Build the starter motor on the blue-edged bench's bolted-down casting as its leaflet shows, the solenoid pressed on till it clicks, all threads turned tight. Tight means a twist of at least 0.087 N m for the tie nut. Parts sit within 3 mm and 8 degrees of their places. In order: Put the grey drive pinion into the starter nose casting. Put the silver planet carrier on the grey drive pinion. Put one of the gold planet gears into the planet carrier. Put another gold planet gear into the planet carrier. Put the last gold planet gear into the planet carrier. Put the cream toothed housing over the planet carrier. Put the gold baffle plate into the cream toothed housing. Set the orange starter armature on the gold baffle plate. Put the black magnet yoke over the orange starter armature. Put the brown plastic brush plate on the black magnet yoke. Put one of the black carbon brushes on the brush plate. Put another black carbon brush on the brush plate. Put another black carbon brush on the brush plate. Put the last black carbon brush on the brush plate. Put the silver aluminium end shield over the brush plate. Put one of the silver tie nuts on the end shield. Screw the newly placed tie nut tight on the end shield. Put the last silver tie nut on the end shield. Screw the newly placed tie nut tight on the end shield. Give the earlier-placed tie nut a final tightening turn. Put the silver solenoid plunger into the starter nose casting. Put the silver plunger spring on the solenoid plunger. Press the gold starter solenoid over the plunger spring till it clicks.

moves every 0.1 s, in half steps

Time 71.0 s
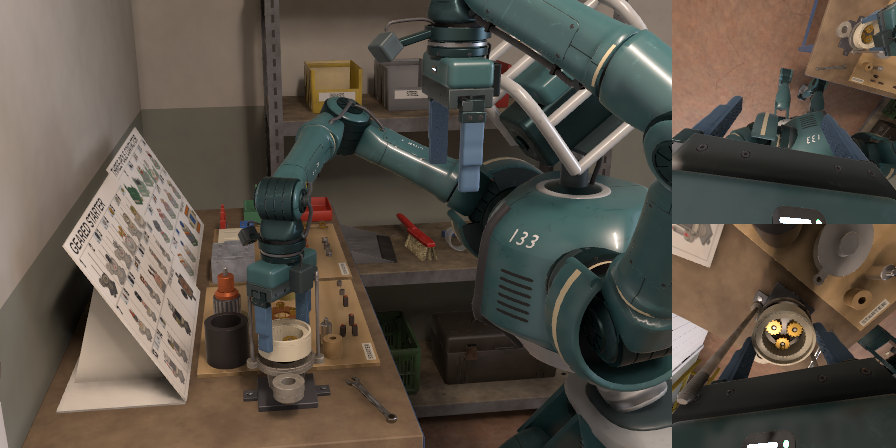C517 R480629511500600500557500582079e501561582 L532550457500600501484500599110e580531410

R502510500
R500510500
R500508500
R500508500
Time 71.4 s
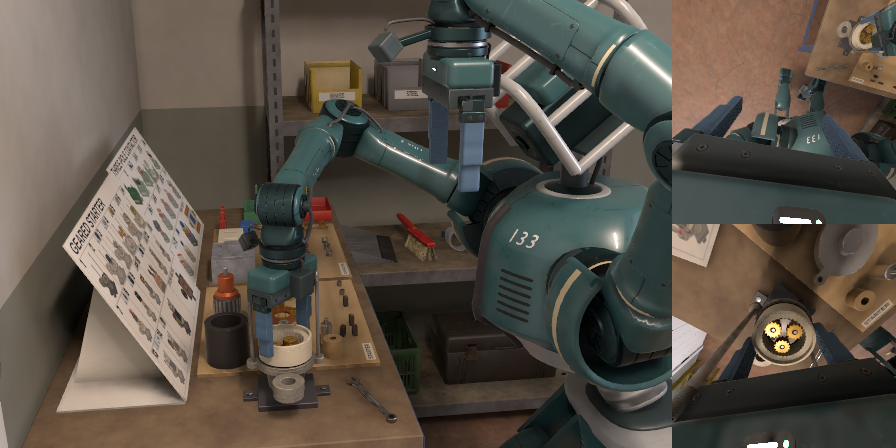C517 R480631511500600500557500582079e501562582 L532550457500600501484499599110e580531410

R500506500
R500506500
R500504500
R500504500
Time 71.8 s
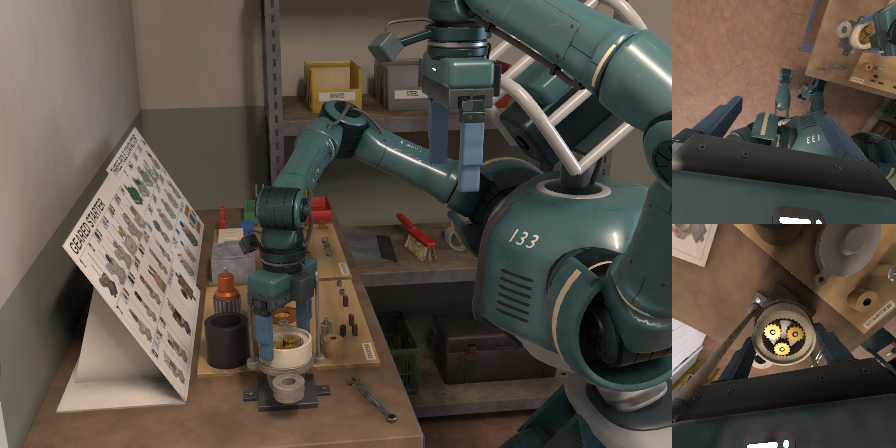C517 R480632511500600500557500582079e500562582 L532550457500600501484499599110e580531410

hold
R500500500
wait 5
R500500500500500500510
R500500500500500500508
hold
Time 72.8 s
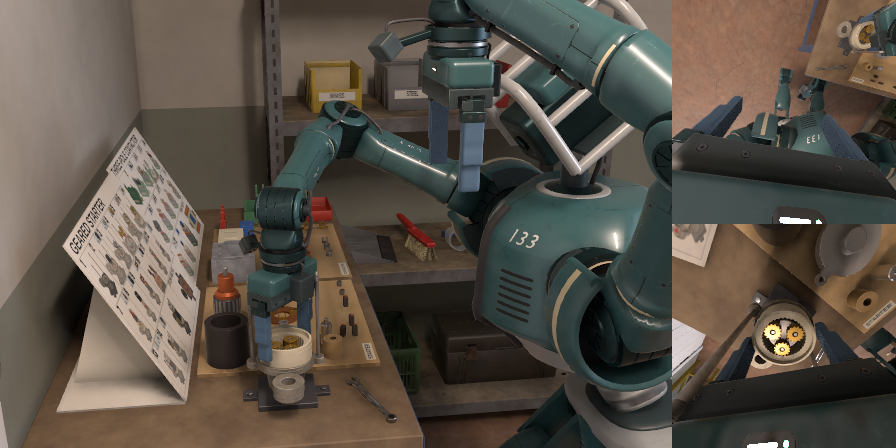C517 R480632511501600500557500582087e500562582 L532550457500600501484499599110e580531410

hold
hold
R500490500
R500474500
R500454500
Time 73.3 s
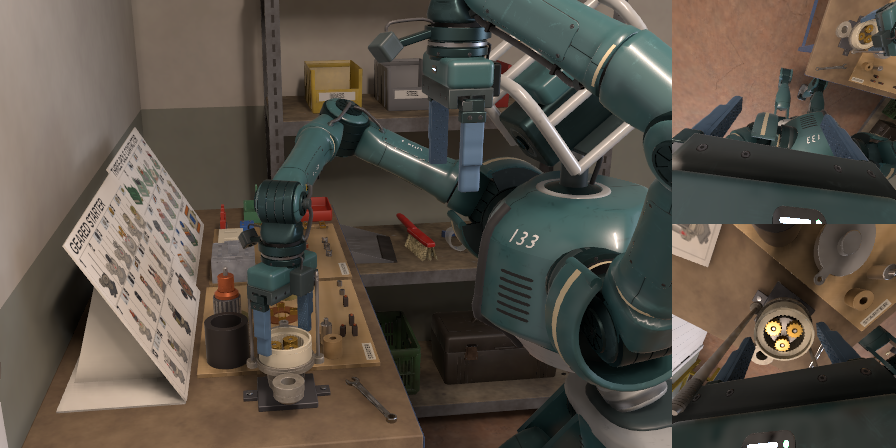C517 R480628511501600500557500582087e501561582 L532550457500600501484499599110e580531410

R500438500
R500420500500502500500
R500404502
R496396508500502500500e524460500
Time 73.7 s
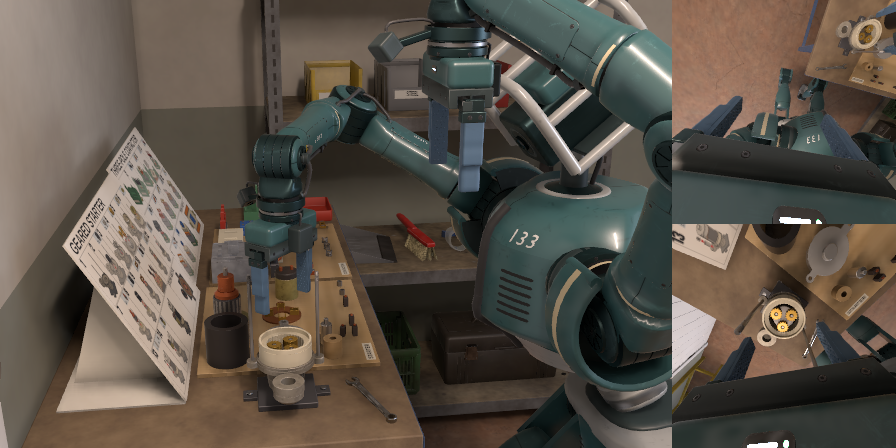C517 R480610511500600500557500582087e504556583 L532550457500600501484500599110e580531410

R492398518500502500500e524462502
R482414538500502500500e522474516
R471434564500504500500
R461464584
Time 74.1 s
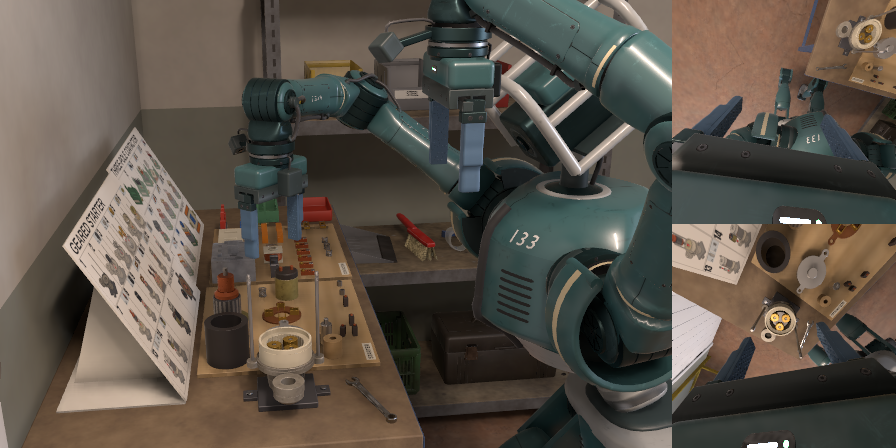C517 R475594521500600499559500581087e509550586 L532550457500600501484499599110e580531410

R457492592
R457516594502502500500
R457528594502504498500e511524556
R457532592500504500500e510524552
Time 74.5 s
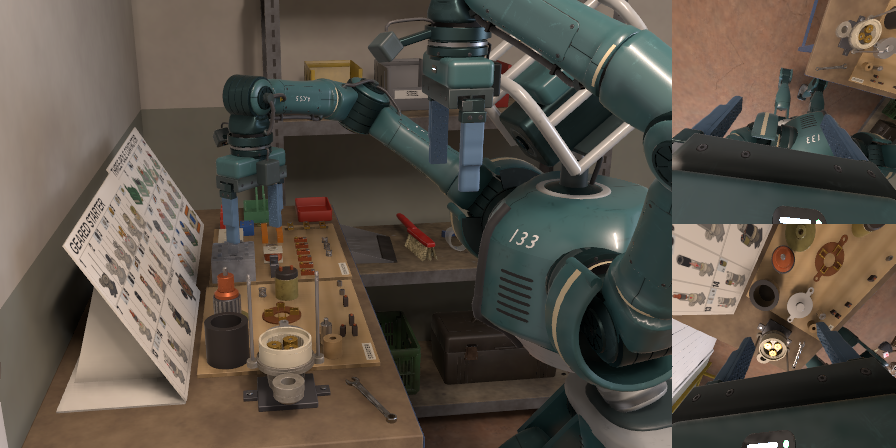C517 R465597541501600500561500579087e510555599 L532550457500600501484499599110e580531410

R457532592500504500500e510526548
R459538590
R459544588500504500500
R461554582
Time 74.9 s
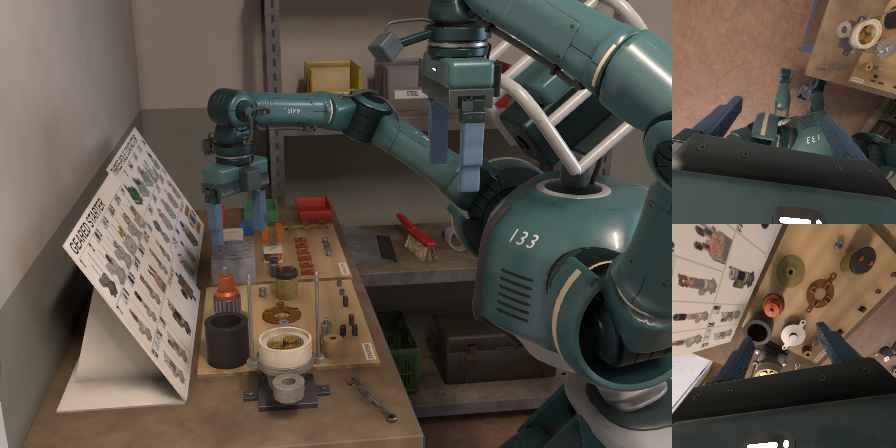C517 R456605560501600499563500578087e512561608 L532550457500600501484499599110e580531410

R465562576
R469574564502502500500
R474586554502504500500
R482596538e500534518
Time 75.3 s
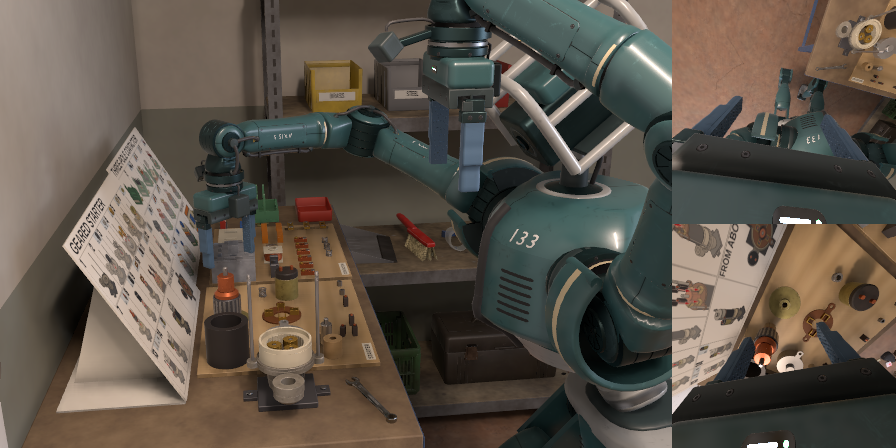C517 R450622573501600500564499577087e512570614 L532550457500600501484499599110e580531410

R488600524500502502500e500530514
R494590510500502502500
R498580504500502500500
R500558500500502500500
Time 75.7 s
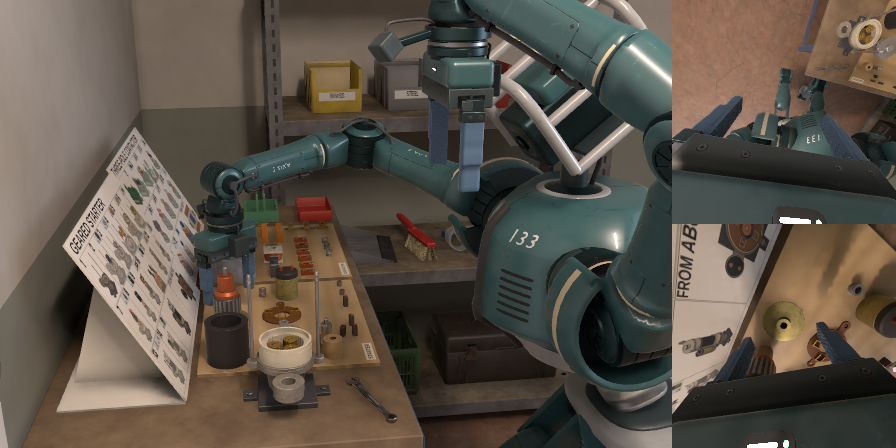C517 R449641575501600500565499576087e512576616 L532550457500600501484499599110e580531410

R500538500
R500518500
R500508500
hold
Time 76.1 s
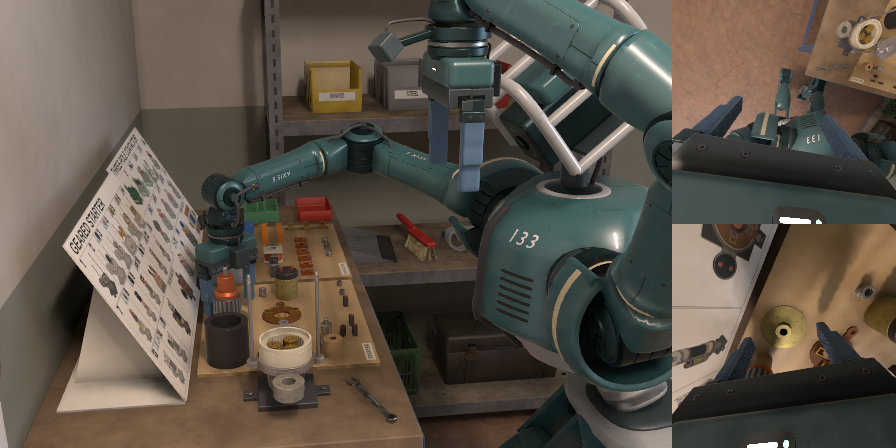C517 R449644575501600500565500576087e511578616 L532550457500600501484499599110e580531410

hold
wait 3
R500512500500500500460
R500522500500500500460
R500526500500500500460
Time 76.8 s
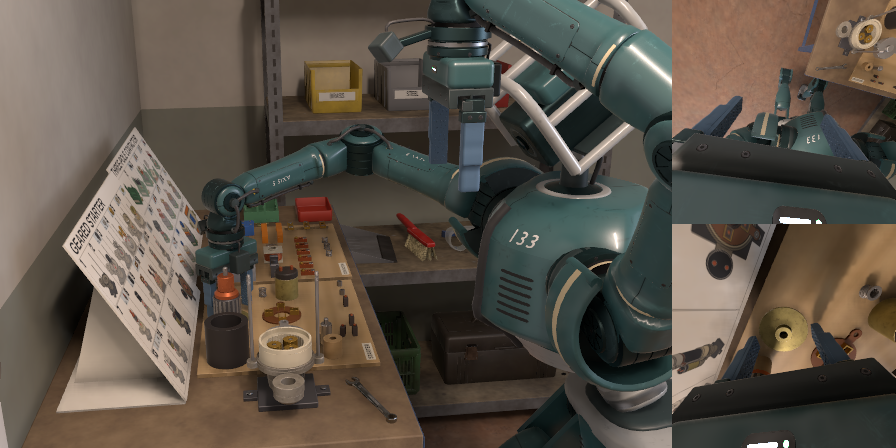C517 R449647575501600500565500576068e511579616 L532550457500600501484500599110e580531410

R500520500
hold
R500504500
hold
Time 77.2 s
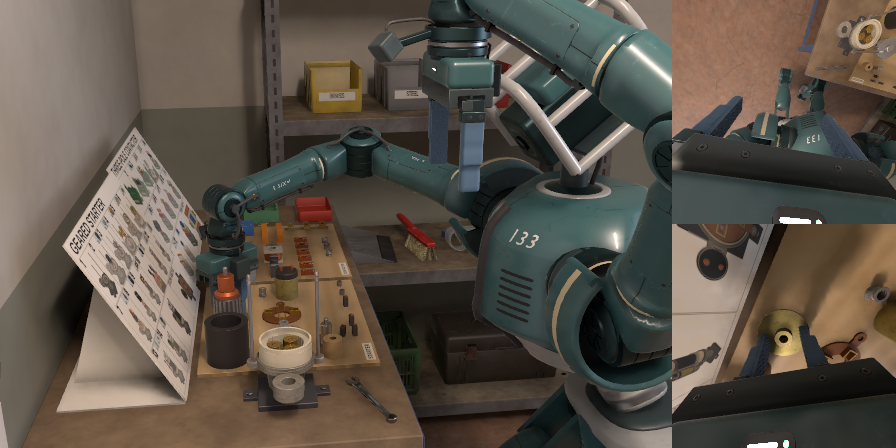C517 R449649575500600500565500576041e511580616 L532550457500600501484499599110e580531410

hold
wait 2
R500498500500500500474
hold
hold
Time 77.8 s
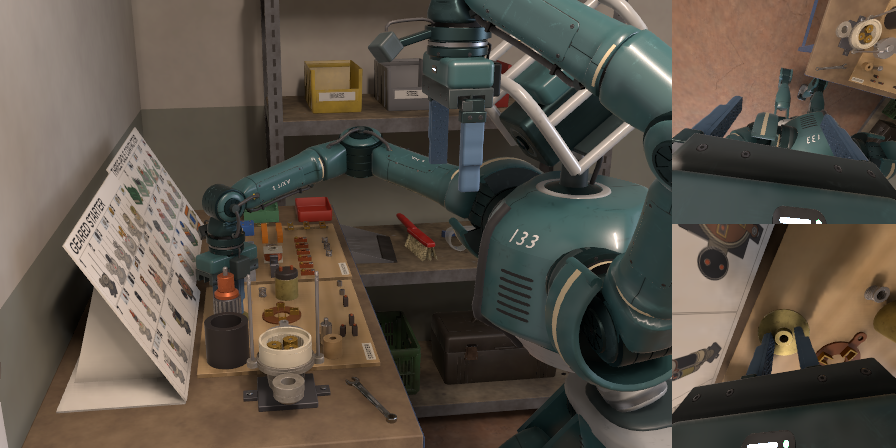C517 R449649575500600500565500576025e511580616 L532550457500600501484499599110e580531410

hold
hold
hold
R500492500
R500474500
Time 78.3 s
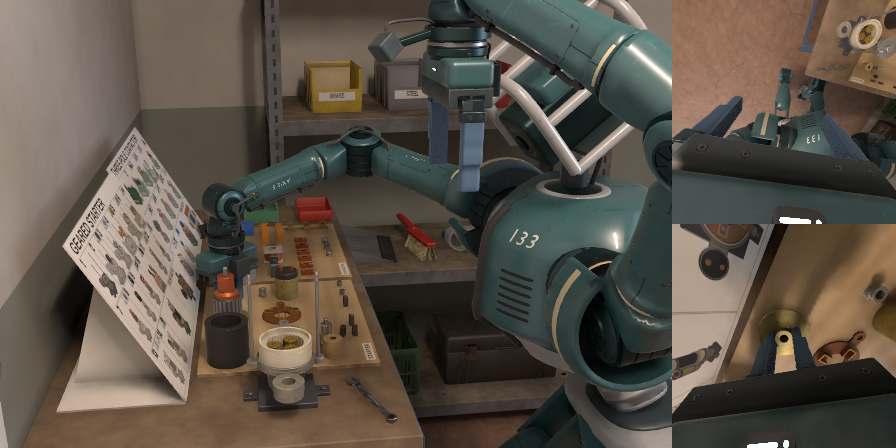C517 R449648575501600500565500576023e511580616 L532550457500600501484500599110e580531410

R500446500500500500504
R500418500500498500500
R500402500e510460496
R502394498500498500500
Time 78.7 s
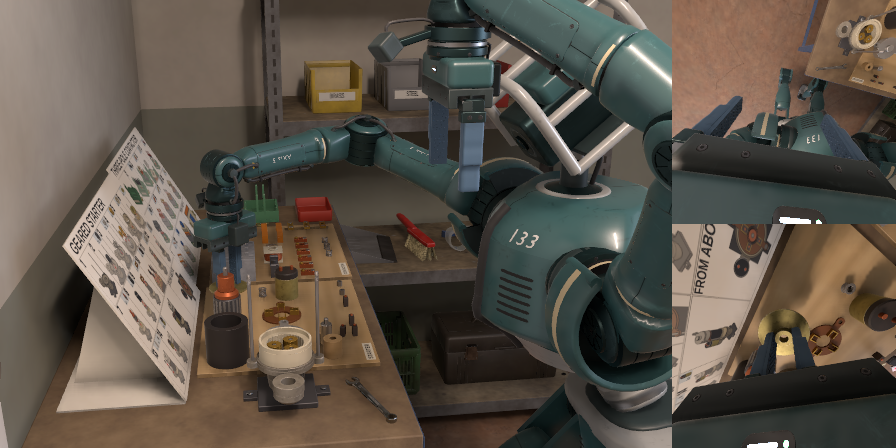C517 R449631575500600500565500576023e512575616 L532550457500600501484500599110e580531410

R504392496500498500500
R506394490500496500500
R512398476
R520404458
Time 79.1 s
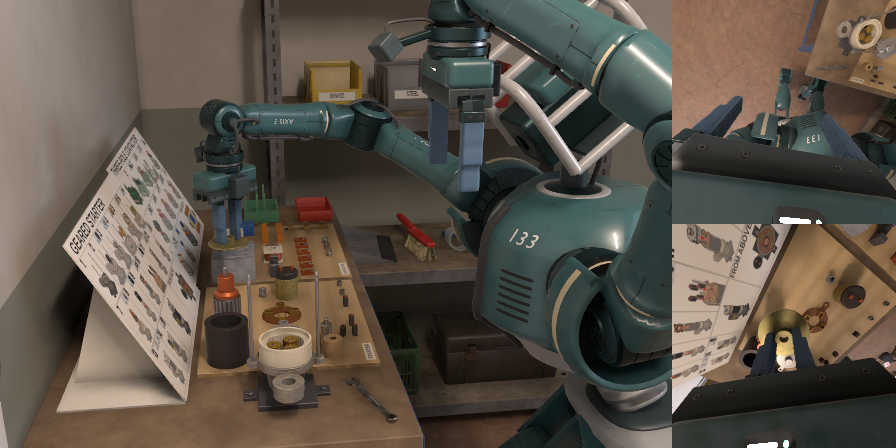C517 R451608571500600499563500578023e513567613 L532550457501600501484500599110e580531410

R527416440500498498500e500456468
R533430430500496498500e498456464
R537444418500496500500
R539456412500496500500
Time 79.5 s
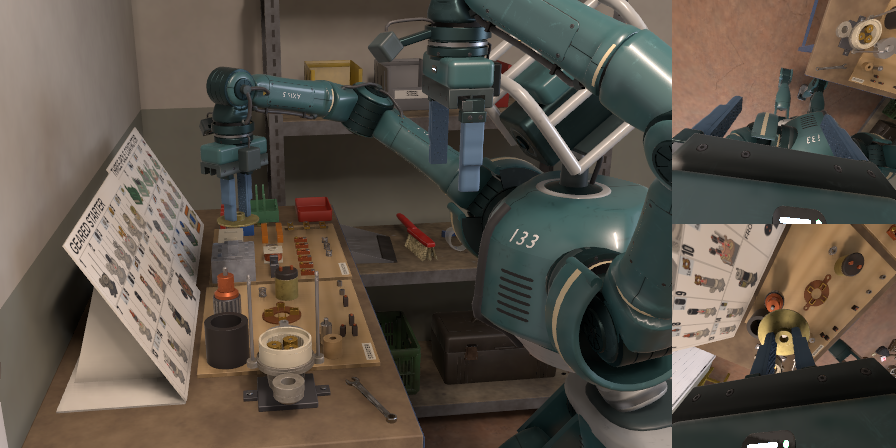C517 R458594556501600500561500579023e513558606 L532550457500600501484500599110e580531410

R543466408
R545472406500498500500
R543476404500496500500e494470450
R543478402e495470444
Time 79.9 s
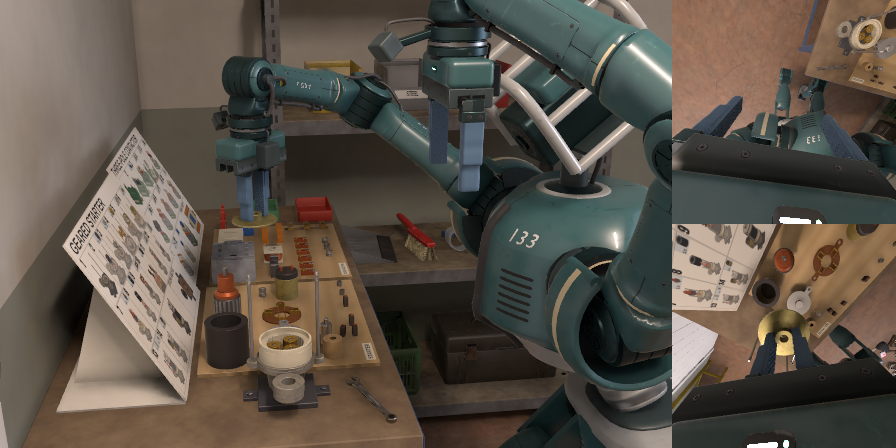C517 R468589536501600500559499581023e511552596 L532550457501600500484500599110e580531410

R543484404500498500500e495474442
R545494404498498500500e493482442
R541516410498496500500e490490448
R535546422e486502458
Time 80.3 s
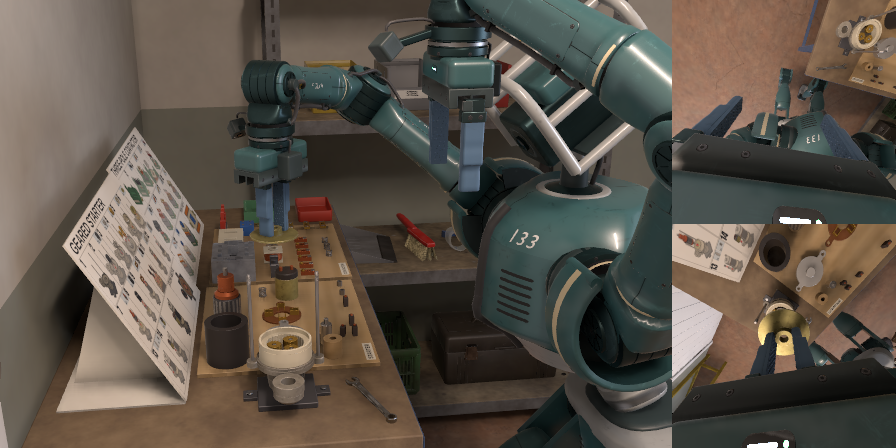C517 R477590516501600500558500582023e510548584 L532550457500600501484500599110e580531411

R524572446e482514476
R512588474e480526494
R504592494e480532508
R500592500500498500500e482534510
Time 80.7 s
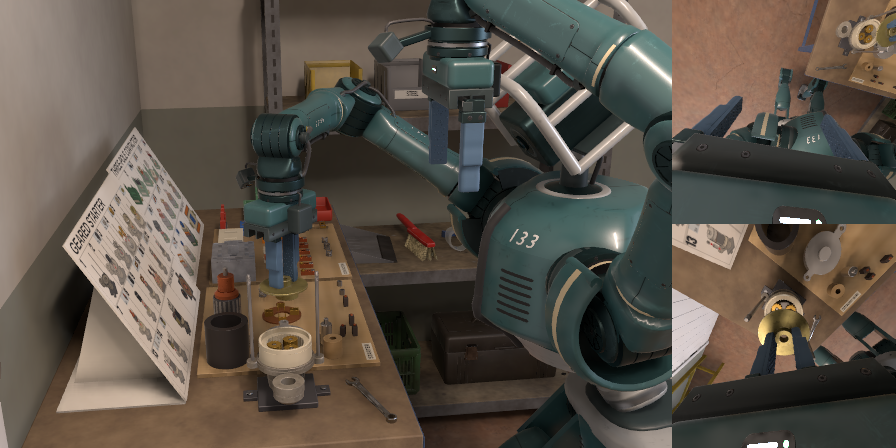C517 R480608511501600500558500582023e506552582 L532550457500600501484499599110e580531410

R498586500e482532506
R500578500e484528504
R500560500e488520502
R500540500e492516502
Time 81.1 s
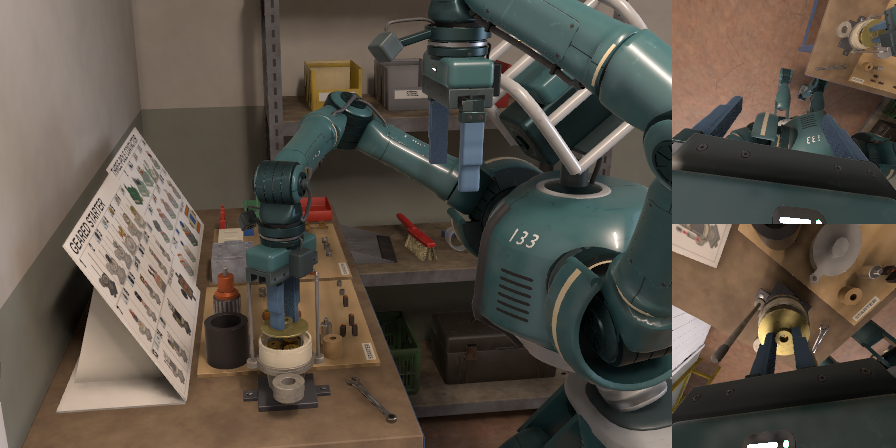C517 R480623511501600500557499582023e502558582 L532550457500600501484500599110e580531410

R500520500e496508502
R500508500e500502502
hold
hold
hold
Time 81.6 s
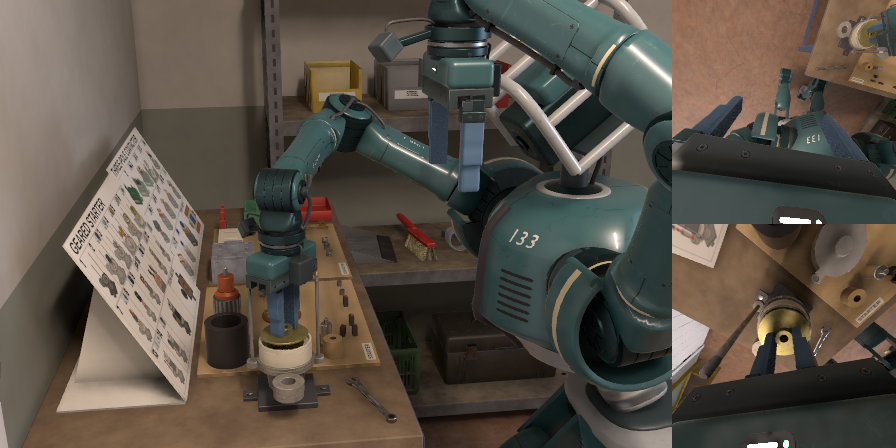C517 R480625511501600500557499582023e502559582 L532550457500600501484499599110e580531410

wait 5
R500502500
R500504500
R500506500
R500506500
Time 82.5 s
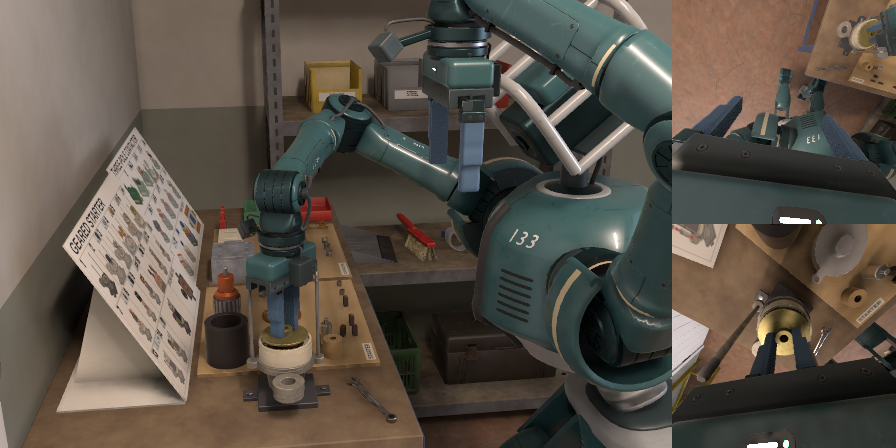C517 R480626511501600500557499582023e502560582 L532550457500600501484500599110e580531410

R500506500
R500506500
R500506500
R500506500
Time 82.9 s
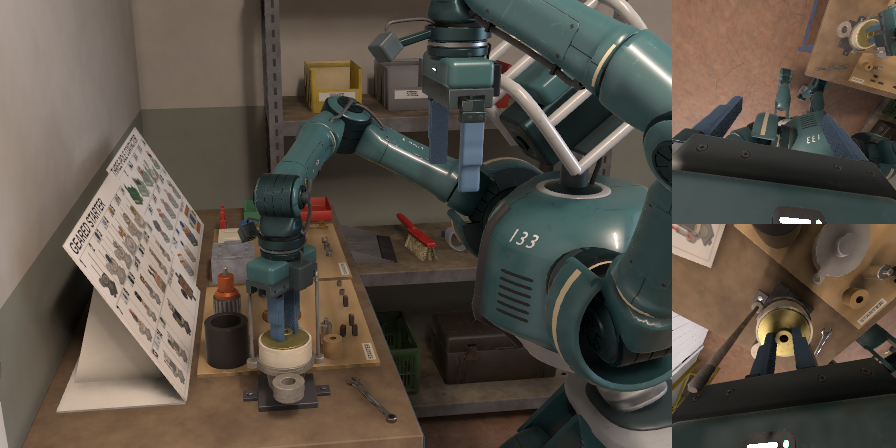C517 R480627511501600500557499582023e501560582 L532550457500600501484500599110e580531410

R500506500
R500504500
R500504500
R500504500
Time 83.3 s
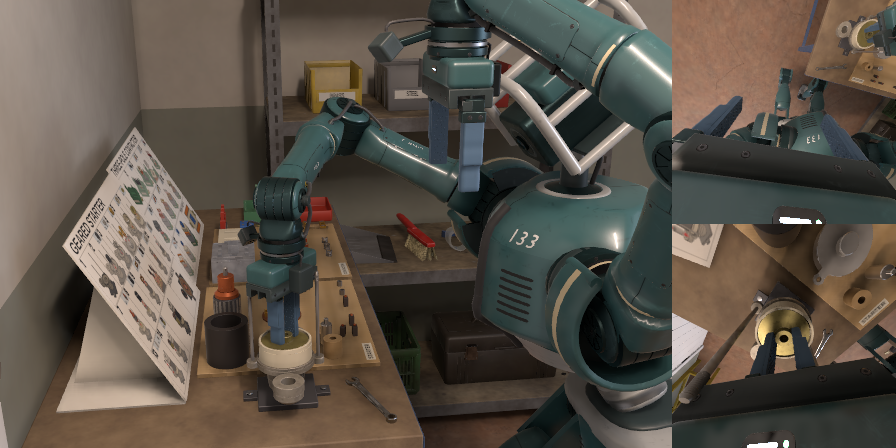C517 R480629511501600500557499582023e501561582 L532550457500600501484499599110e580531410

hold
hold
R500502502500500500510
R500502502500500500508
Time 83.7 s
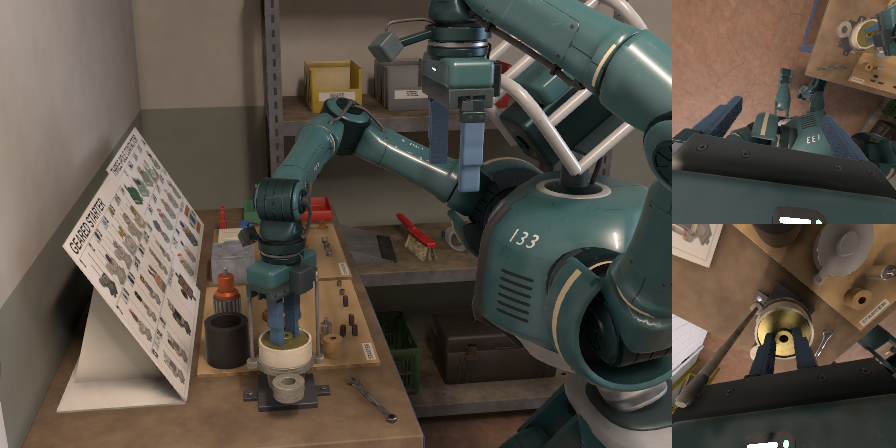C517 R480629511501600500557499582029e501561582 L532550457500600501484499599110e580531410

hold
hold
R502490498
R500470498
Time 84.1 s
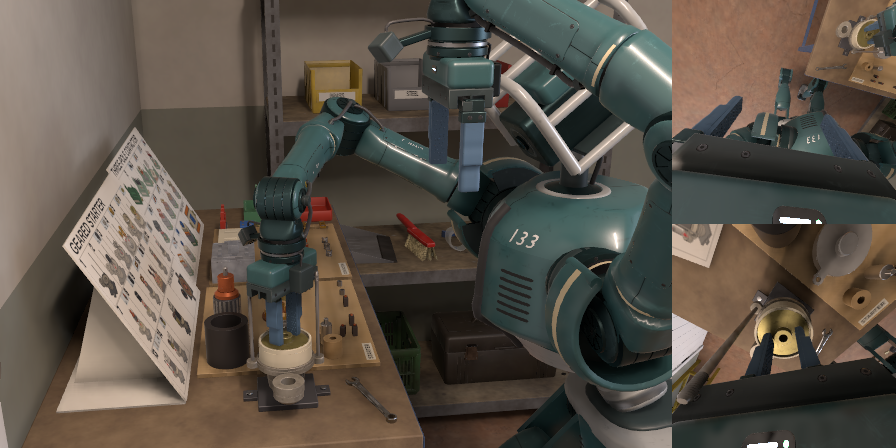C517 R480628511501600500557499582031e501561582 L532550457500600501484499599110e580531410

R498444500
R498420502
R494406512e522464508
R484398528e524464514
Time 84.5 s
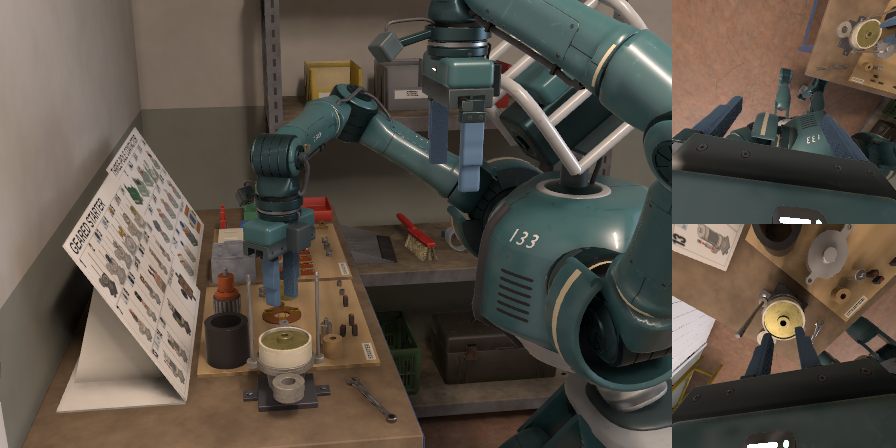C517 R479610512501600500557500582031e504555583 L532550457500600501484499599110e580531410

R470410550e522476526
R457432570e518490536
R449456584
R445478595
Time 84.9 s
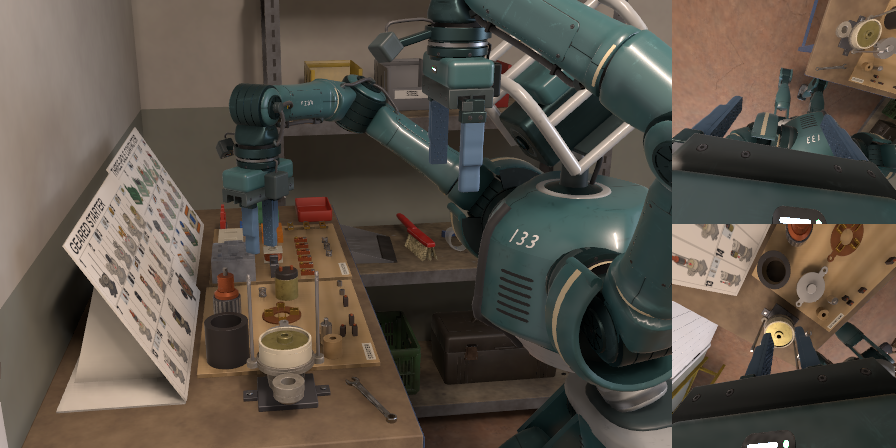C517 R469597528501600500557500582031e508552590 L532550457500600501484499599110e580531410

R441498597
R441512597
R443526595e504524538
R447542588500500500500e502526534
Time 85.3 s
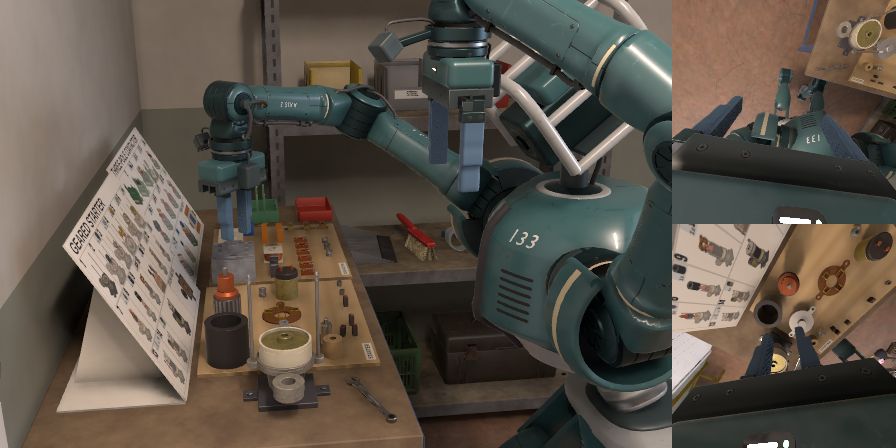C517 R456600548501600500557500582031e509558600 L532550457500600501484499599110e580531410

R457554570
R470564548
R482558528
R492542512
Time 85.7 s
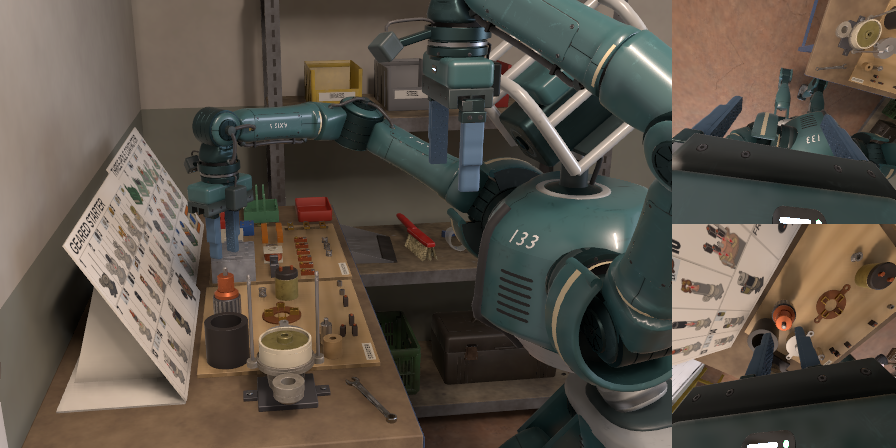C517 R451613557501600499557500582031e508564605 L532550457500600501484499599110e580531410

R498522502
R500508498
hold
R500500500
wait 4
R500500500500500498515
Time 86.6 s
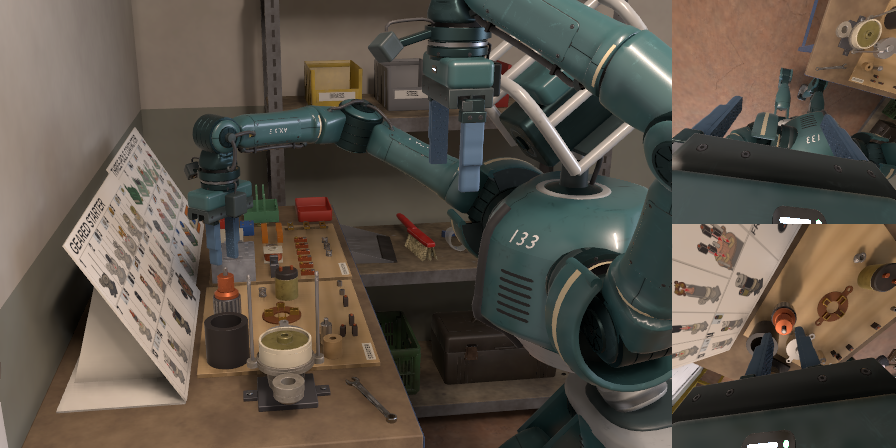C517 R451614557501600500557500582031e508565606 L532550457500600501484499599110e580531411

hold
R500500500500500500500
hold
R500500500
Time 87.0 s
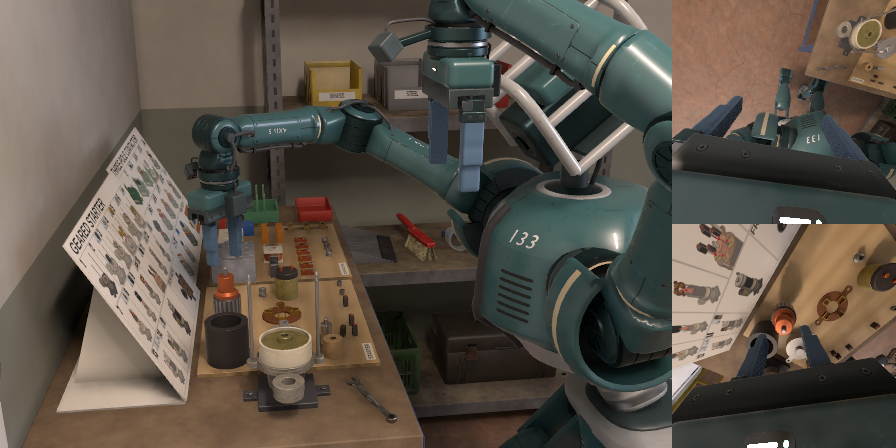C517 R451614557501600500557500582046e508565605 L532550457500600501484500599110e580531411

hold
R500506500
R500518500
R500530500500502500500
R500536500
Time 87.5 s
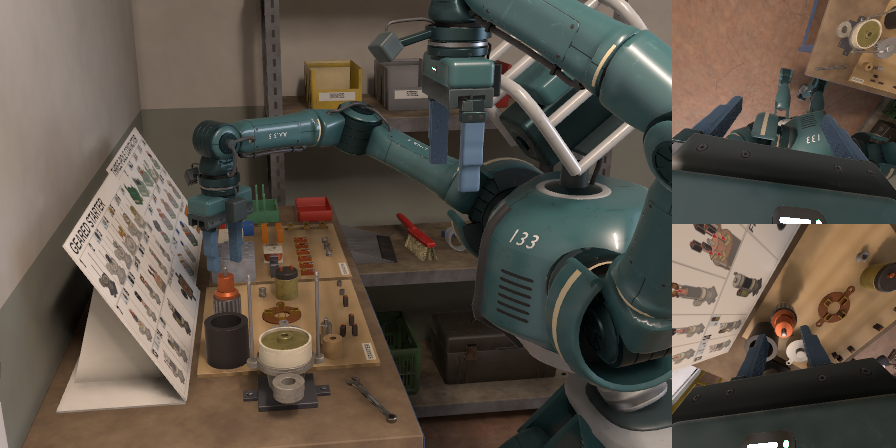C517 R451618557501600500557500582046e508567606 L532550457500600501484499599110e580531411

R500534500
R500534500
R500530500
R500522500
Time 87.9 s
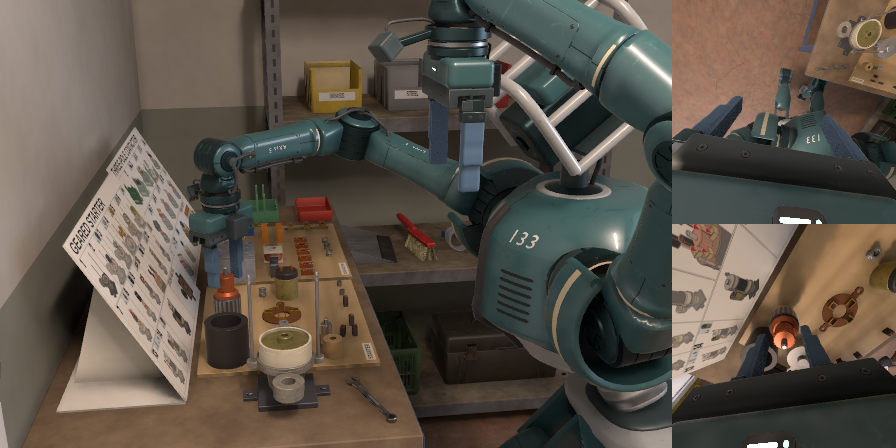C517 R451625557501600500558500582046e507570607 L532550457500600501484499599110e580531411

R500512500
R500506500
hold
hold
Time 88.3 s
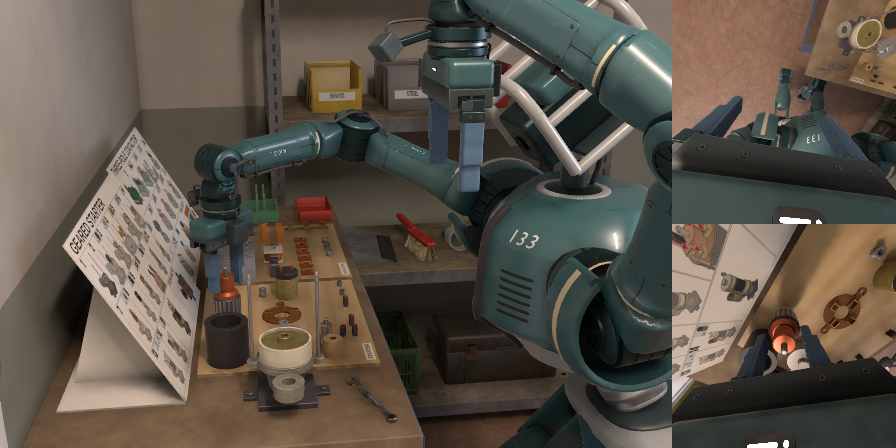C517 R451627557501600500558500582046e507570607 L532550457500600501484499599110e580531411

hold
R500498500500500500474
hold
hold
hold
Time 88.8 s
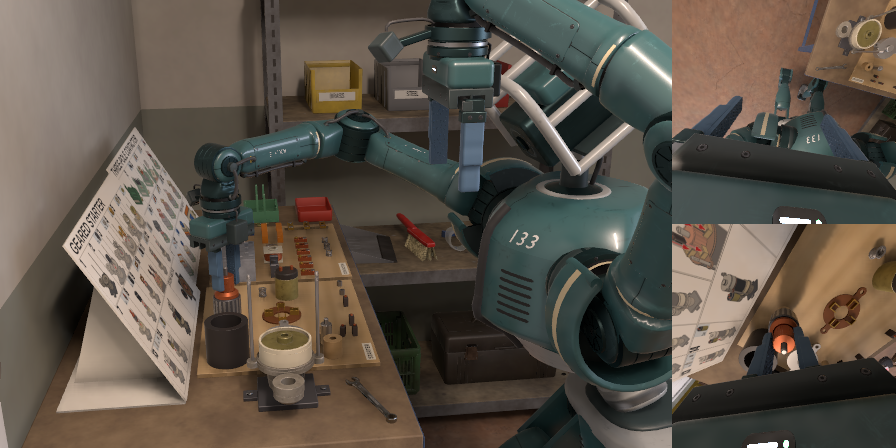C517 R451627557501600500558500582027e507570607 L532550457500600501484499599110e580531411

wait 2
R500494500
R500482500
R500464500e504480494
R500450498
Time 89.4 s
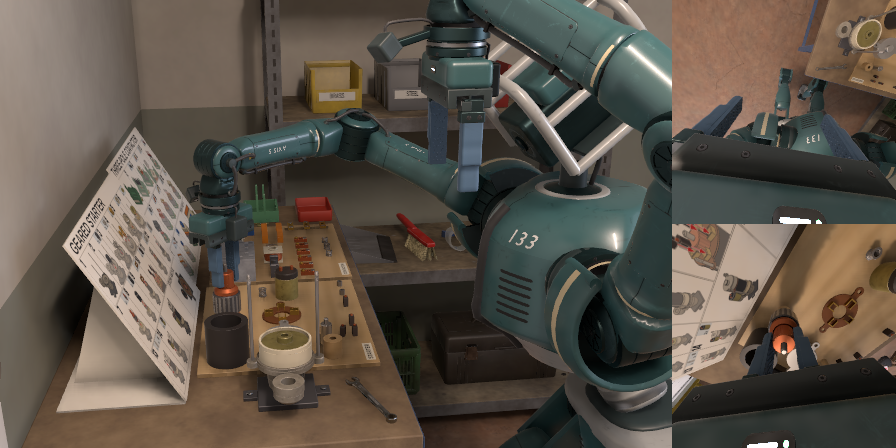C517 R451624557501600500558500582027e507569607 L531550457501600501484500599110e580531411

R504432494
R508416486
R520408470
R532414452
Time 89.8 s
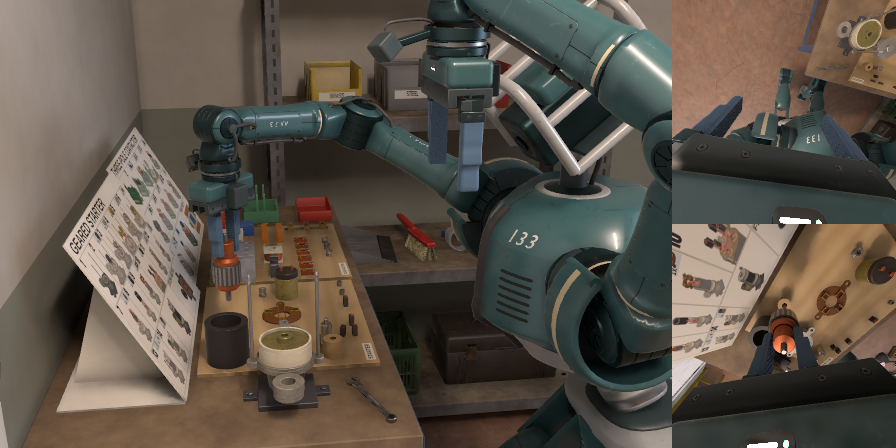C517 R452608554501600500558500582027e508563604 L531550457501600501484500599110e580531411

R539426436e506458468
R545440426e504460462
R549452420e502466460
R551460416e500470458
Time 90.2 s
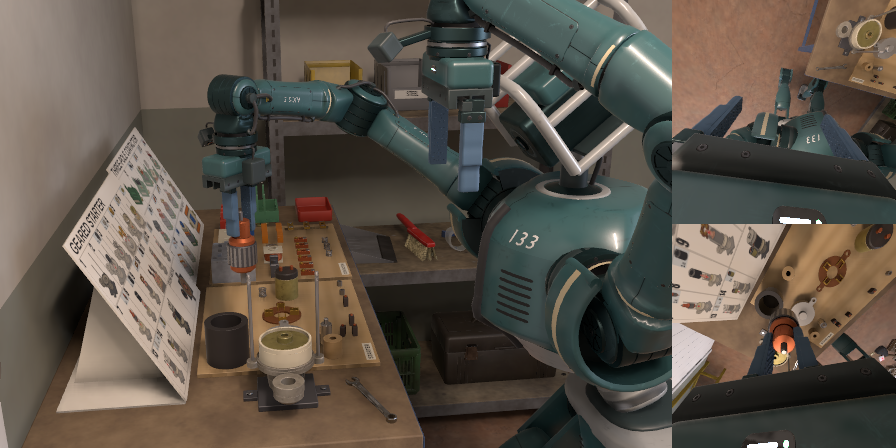C517 R462595539501600500558500582027e509555596 L531550457501600501484500599110e580531411

R551468414e500470454
R553474410500498500500e500472450
R553490412e498480450
R549512418e496488454
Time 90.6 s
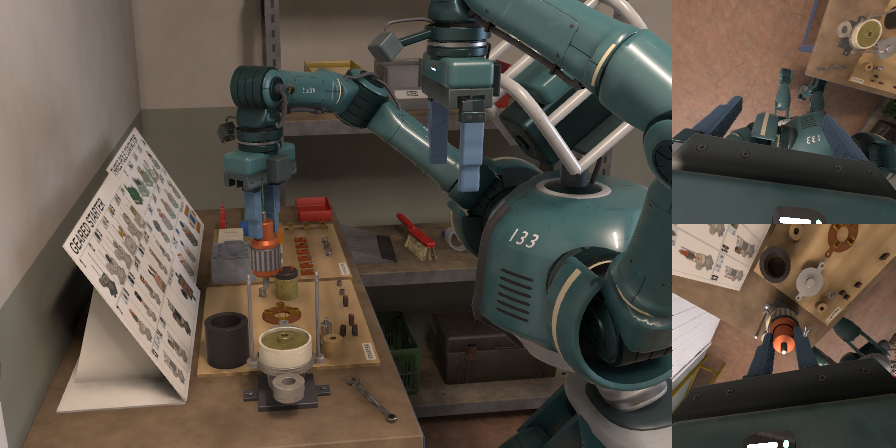C517 R473591521501600500557499582027e509549586 L532550457501600501484500599110e580531410

R541534434
R524548460
R510548482
R504536496
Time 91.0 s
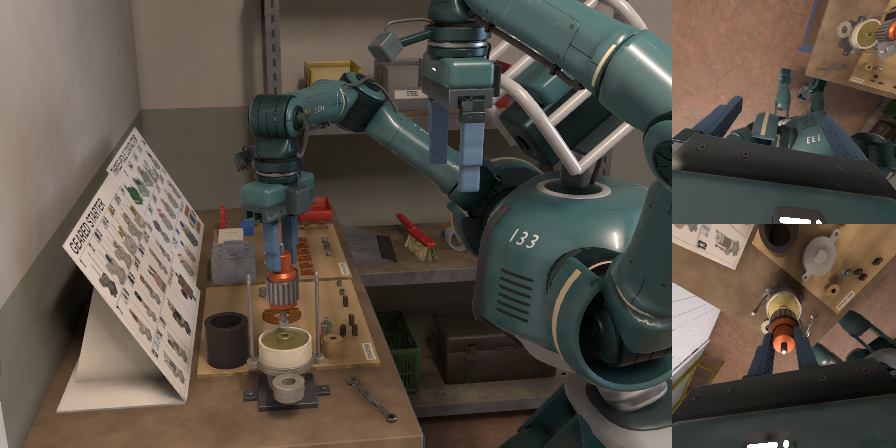C517 R479600511501600500557499582027e507551581 L531550457501600501484500599110e580531410

R502518500
hold
hold
hold
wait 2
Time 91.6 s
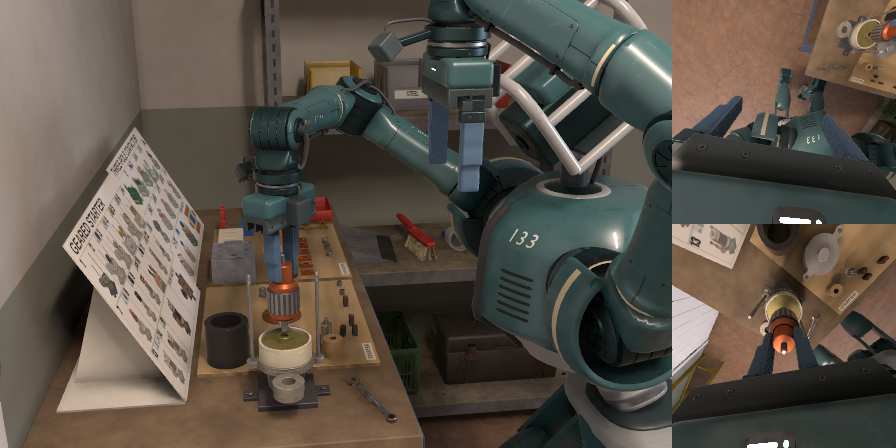C517 R480603511501600500557499582027e506552581 L532550457500600501484500599110e580531410

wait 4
R500498500
R500500500
R500504500
R500504500
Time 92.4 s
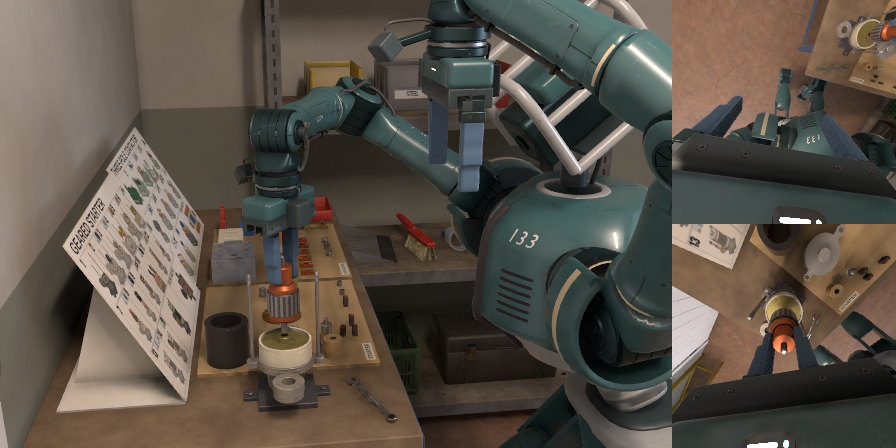C517 R480604511501600500557499582027e506552581 L532550457500600501484499599110e580531410

R500502500
R500502500
R502502500
R502502500
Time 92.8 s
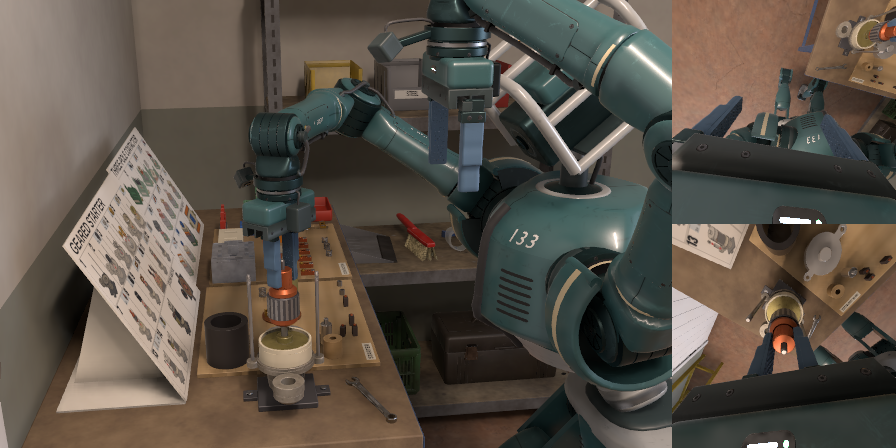C517 R480606511501600500557499582027e506553582 L531550457501600501484499599110e580531410

R500502500
R500506500
R500508500
R502508500
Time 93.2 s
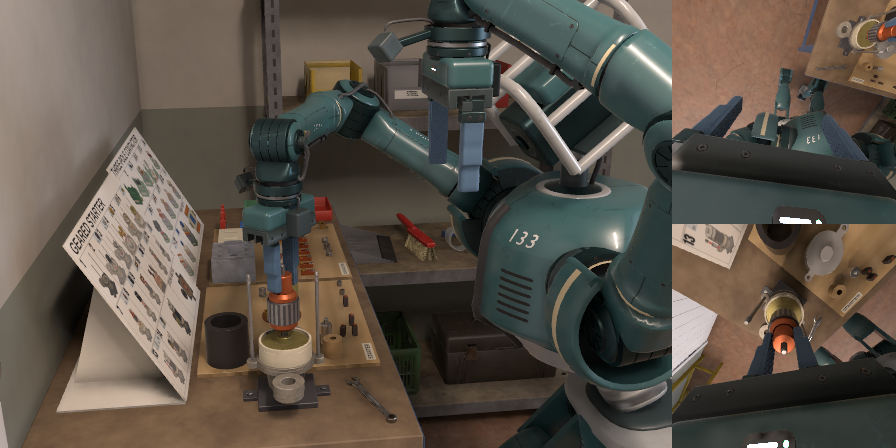C517 R479608511501600500557499582027e505553582 L531550457501600501484499599110e580531410

R502506500
R500506500
R500508500
R500508500
